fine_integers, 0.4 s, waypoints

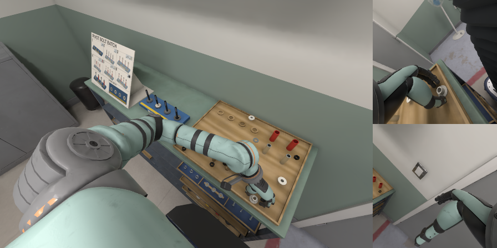R 405 -352 507, 0 0 -100, 100 0 0, 81, tips 13 -10 103, 18 89 104, 3 90 105. L 323 -18 25, 0 0 -100, -10 99 0, 30, tips 13 -18 104, 20 -60 105, 5 -60 105. Base. Head 40 47. Camera 99 50 581, 45 44 -77, 64 -76 -6
40540,-35236,50691,-22199,-22179,10,8060,1259,-1035,10329,1784,8899,10428,338,8963,10528,32294,-1840,2501,-1598,31346,17,2983,1265,-1786,10425,2030,-6017,10506,541,-6041,10548,0,0,0,7015,8192

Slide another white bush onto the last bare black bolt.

40548,-35253,50685,-22195,-22176,2,8060,1258,-1031,10331,1785,8896,10429,337,8961,10529,32238,-1859,2388,-1595,31362,25,2056,1265,-2286,10425,2030,-5617,10506,541,-5541,10548,6,-20,0,7011,8189
